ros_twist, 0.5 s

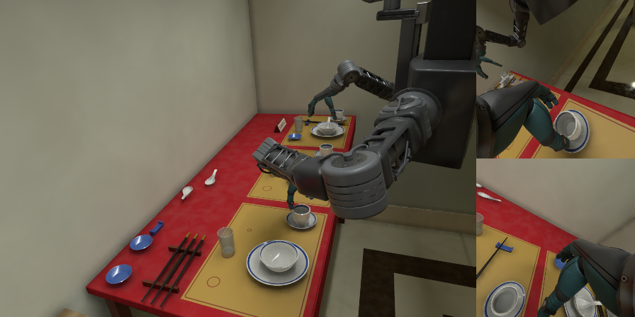R 470 -222 937, 0 0 -100, 100 0 0, 96, tips 15 -12 123, 21 106 124, 4 106 125, -13 107 122. L 301 304 850, -1 1 -100, 24 97 1, 69, tips 15 -5 125, 24 -88 126, 6 -89 126, -10 -40 65. Base. Camera -118 1067 1435, 59 -68 -44, -79 -61 -11

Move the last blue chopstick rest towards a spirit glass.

right_twist: {linear: {x: 0.000, y: 0.000, z: 0.000}, angular: {x: 0.00, y: 0.00, z: 0.00}}
right_gripper: {position: 0.096}
right_thumb: {thumb_x: 0.000, thumb_y: 0.000, thumb_z: 0.000}
right_index: {index_x: 0.000, index_y: 0.000, index_z: 0.000}
right_middle: {middle_x: 0.000, middle_y: 0.000, middle_z: 0.000}
right_ring: {ring_x: 0.000, ring_y: 0.000, ring_z: 0.000}
left_twist: {linear: {x: 0.059, y: 0.040, z: 0.007}, angular: {x: -0.02, y: -0.01, z: 0.31}}
left_gripper: {position: 0.042}
left_thumb: {thumb_x: 0.000, thumb_y: -0.028, thumb_z: 0.000}
left_index: {index_x: 0.000, index_y: 0.033, index_z: 0.000}
left_middle: {middle_x: 0.000, middle_y: 0.035, middle_z: 0.000}
left_ring: {ring_x: 0.000, ring_y: 0.000, ring_z: 0.003}
cmd_vel: {linear: {x: 0.000, y: 0.000}, angular: {z: 0.000}}
